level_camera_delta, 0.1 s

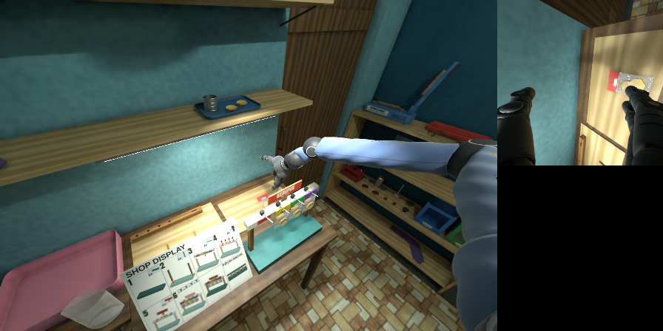R 112 665 796, -34 75 57, 39 66 -64, 152, tips 0 -92 176, 15 91 178, -15 91 178. Base. Head -11 37. Camera 910, 0 61 79, 100 0 0

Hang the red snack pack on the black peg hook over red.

R496553487472500482500i500500500m500500500 B500500500
